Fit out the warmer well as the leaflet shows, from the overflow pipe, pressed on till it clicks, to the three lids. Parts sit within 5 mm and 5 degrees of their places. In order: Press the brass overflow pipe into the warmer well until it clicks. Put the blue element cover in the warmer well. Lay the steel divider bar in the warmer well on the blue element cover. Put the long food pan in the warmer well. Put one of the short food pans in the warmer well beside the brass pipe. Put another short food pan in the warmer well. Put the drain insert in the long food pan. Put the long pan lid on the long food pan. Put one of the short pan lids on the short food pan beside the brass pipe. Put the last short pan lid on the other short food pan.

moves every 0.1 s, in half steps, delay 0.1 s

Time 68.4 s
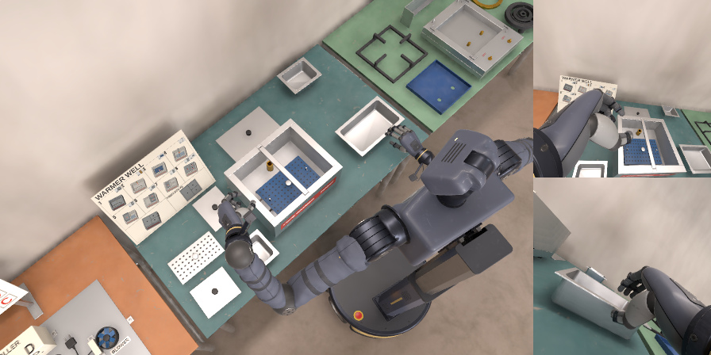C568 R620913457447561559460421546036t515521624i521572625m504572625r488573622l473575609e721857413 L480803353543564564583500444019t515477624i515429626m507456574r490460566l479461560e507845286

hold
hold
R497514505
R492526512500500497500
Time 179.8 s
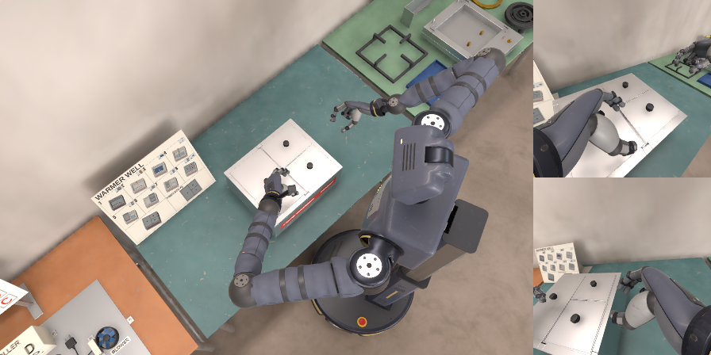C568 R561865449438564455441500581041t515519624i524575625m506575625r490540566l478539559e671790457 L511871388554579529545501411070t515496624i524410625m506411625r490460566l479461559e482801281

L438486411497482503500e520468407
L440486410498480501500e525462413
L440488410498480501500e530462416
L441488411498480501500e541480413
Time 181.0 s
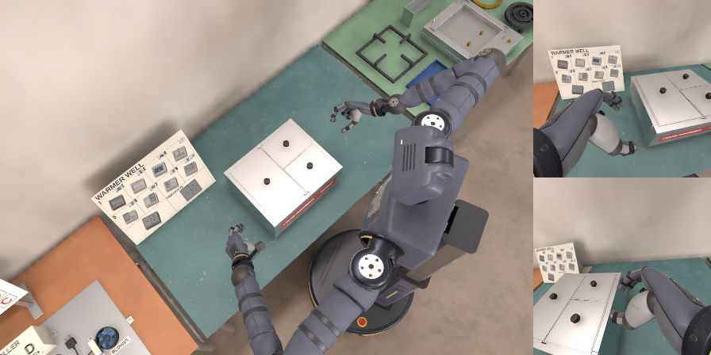C568 R561865449438564455442500581041t515519624i524575625m506575625r490540566l478539559e671790457 L478865340538582543574500433070t515496624i524410625m506411625r490460566l479461559e506793236

L499500498
hold
hold
hold
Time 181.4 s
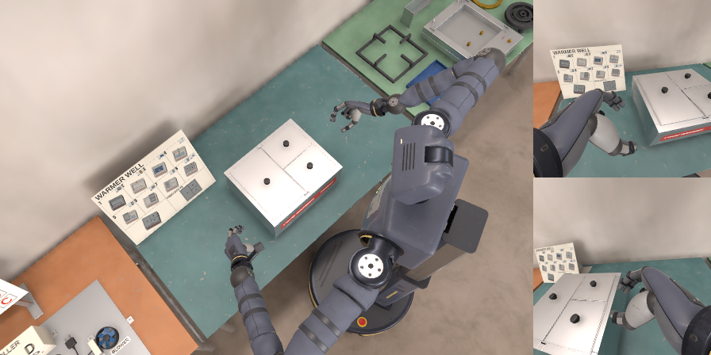C568 R561865449438564455442500581041t515519624i524575625m506575625r490540566l478539559e671790457 L477865339538582542574500433070t515496624i524410625m506411625r490460566l479461559e506793236

hold
hold
hold
hold
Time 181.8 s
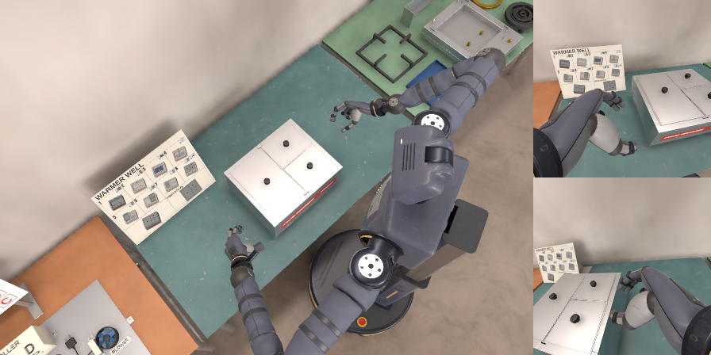C568 R561865449438564455442500581041t515519624i524575625m506575625r490540566l478539559e671790457 L477865340538582542574500433070t515496624i524410625m506411625r490460566l479461559e506793236

done
